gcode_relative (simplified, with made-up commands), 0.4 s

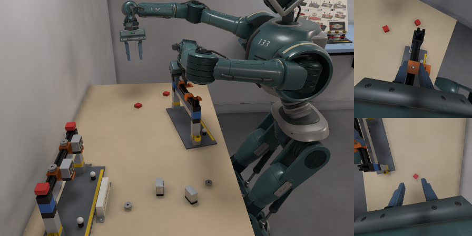R 586 -285 257, -5 26 -97, 98 21 0, 43. L 388 -151 187, 10 -49 -87, -98 -21 0, 28. Base. Camera 473 1076 734, -5 -86 -51, -100 6 -1

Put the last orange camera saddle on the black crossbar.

T2 G91 G1 X-0.1 Y0.5 Z-6.1 A-0.2 B0.0 C0.0 S0.1
